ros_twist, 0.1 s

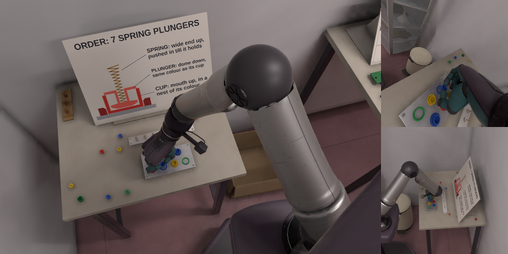R 331 346 23, 0 0 -100, -52 86 0, 6, tips 18 31 106, 18 59 108, 7 44 71, -10 40 63, -22 39 57. Base. Camera -7 271 898, 47 -3 -88, -10 -100 -2

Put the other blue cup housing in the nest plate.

twist: {linear: {x: 0.004, y: -0.001, z: -0.017}, angular: {x: -0.01, y: 0.01, z: 0.18}}
gripper: {position: 0.005}
thumb: {thumb_x: 0.000, thumb_y: 0.000, thumb_z: 0.000}
index: {index_x: 0.000, index_y: 0.000, index_z: 0.000}
middle: {middle_x: 0.000, middle_y: 0.000, middle_z: 0.000}
ring: {ring_x: 0.000, ring_y: 0.000, ring_z: 0.000}
little: {little_x: 0.000, little_y: 0.000, little_z: 0.000}
cmd_vel: {linear: {x: 0.000, y: 0.000}, angular: {z: 0.00}}
